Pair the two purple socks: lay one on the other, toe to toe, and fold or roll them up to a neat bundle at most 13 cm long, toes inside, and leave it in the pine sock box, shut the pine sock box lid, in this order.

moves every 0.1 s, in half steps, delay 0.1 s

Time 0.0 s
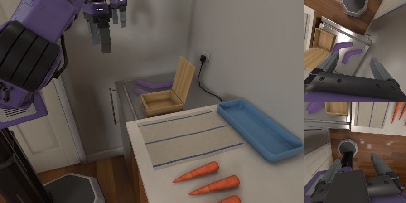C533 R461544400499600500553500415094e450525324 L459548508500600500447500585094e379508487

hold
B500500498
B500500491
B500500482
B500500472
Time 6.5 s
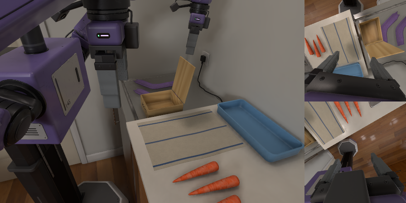C533 R485544330500600501499501400094e435525272 L538557429486599494521509597094e466510457

L452568554474564525500e516540597
L445568555468570522500e510548606
L441564560462574517500e503558613
L438556563456578511500e493566618
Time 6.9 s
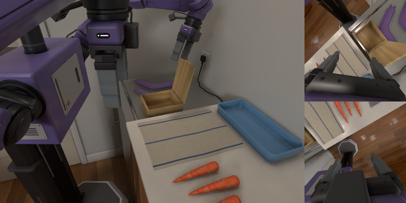C533 R485544330500600501499501400094e435525272 L529570438468594487554530579094e469516474

L437550567455580504500e482574618
L437542573455580496500e471578615
L437538578454580487500e457582613
L439532585456578480500e442586608
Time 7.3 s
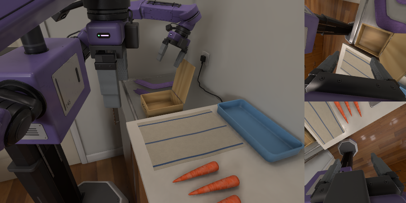C533 R485544330500600501499501400094e435525272 L517579452458589480585546526094e464533500

L442528591460574473500e426586601
L442524596466568466500e418584590
L443522601475562463500e407578578
L444518603483558459500e400574565
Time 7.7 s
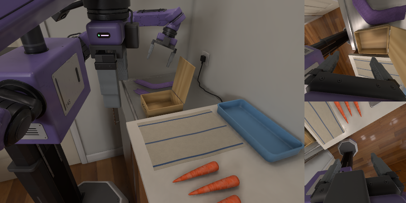C533 R485544330499600501499501400094e435525272 L507584469467591476593528477094e450548517

L445514602492552459500e397562551
L445510602500546462500e392554541
L445506596508540466500e396546528
L445504591512534470500e403540518
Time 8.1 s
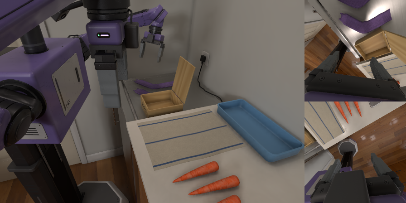C533 R485544330499600500499500400094e435525272 L496586488484597481586505449094e430559526

L447500582516530474500e411534510
Re500498500 L450498574518524478500e418522505
L455496562518520484500e432516502
L460496551518516490500e445508500
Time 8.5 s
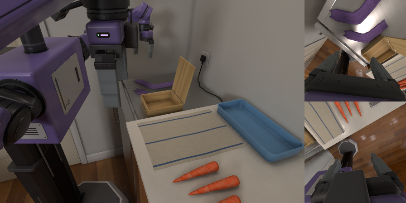C533 R485544330499600500499500400094e435525272 L487586502497600493577498436094e415564527

L471494536514512494500e460506498
L481496526510508495500
hold
L496500504
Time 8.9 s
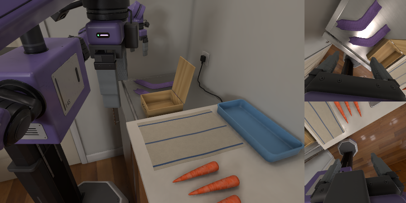C533 R485544330500600500499500400094e435525272 L483585507500600500573500431094e409565526

hold
hold
L500506500
L499540501
L494578503500498500490
